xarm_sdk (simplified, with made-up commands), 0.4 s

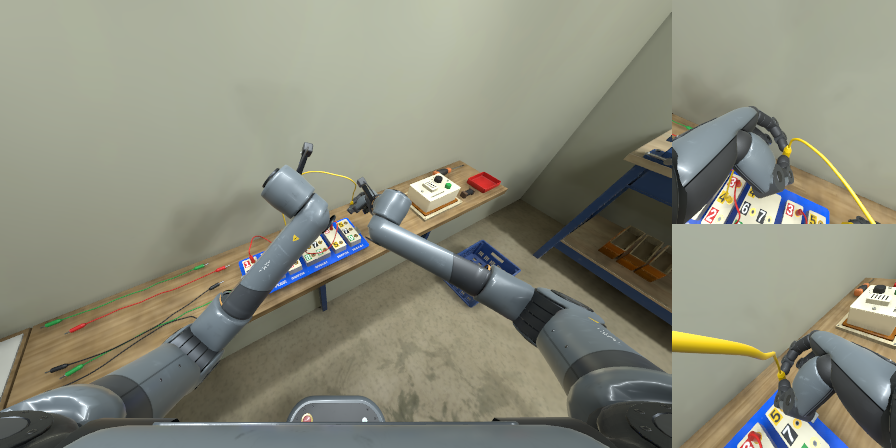R 669 -52 110, 26 66 -70, 85 -51 -16, 0, tips 18 36 108, 25 57 109, 6 45 63, -14 43 56. L 608 95 228, 58 -41 -70, -44 -89 16, 0, tips 18 -36 108, 25 -56 110, 6 -45 64, -14 -44 56. Base. Head 0 48. Camera 129 0 623, 67 0 -74, 0 -100 0
right.set_servo_cartesian([668.6, -52.3, 109.9, -166.9, -44.1, 49.8])
right.set_gripper_position(0)
right.move_thumb(17.7, 35.8, 108.0)
right.move_index(24.8, 56.8, 109.0)
right.move_middle(5.6, 45.5, 62.8)
right.move_ring(-13.5, 42.7, 56.3)
left.set_servo_cartesian([608.0, 95.3, 227.7, 167.1, -44.1, -17.1])
left.set_gripper_position(0)
left.move_thumb(17.6, -35.7, 107.9)
left.move_index(24.8, -56.5, 109.6)
left.move_middle(5.6, -44.8, 63.5)
left.move_ring(-13.6, -43.5, 56.2)
base.move(0.0, 0.0, 0.0)
head.move(-0.1, 47.9)

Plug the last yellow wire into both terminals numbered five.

right.set_servo_cartesian([654.0, -41.5, 72.6, -166.4, -44.5, 50.0])
right.set_gripper_position(4)
right.move_thumb(20.3, 47.0, 102.9)
right.move_index(23.8, 43.9, 100.1)
right.move_middle(5.6, 45.4, 62.2)
right.move_ring(-13.7, 42.6, 56.4)
left.set_servo_cartesian([607.8, 95.2, 228.0, 167.1, -44.1, -17.1])
left.move_thumb(21.9, -48.9, 99.7)
left.move_index(23.8, -45.4, 102.6)
left.move_middle(5.6, -44.8, 63.6)
left.move_ring(-13.5, -43.2, 55.5)
